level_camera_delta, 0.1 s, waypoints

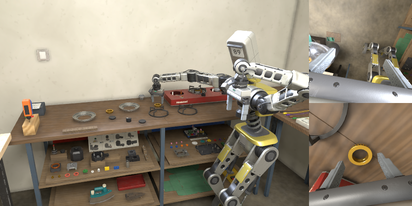R 31 745 2010, 7 98 16, -92 0 40, 75. L 370 445 1068, 0 100 0, -26 0 97, 110. Base. Camera 789, 0 35 94, 100 -1 0

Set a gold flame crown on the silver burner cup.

R500506500 L501500500 B499500500
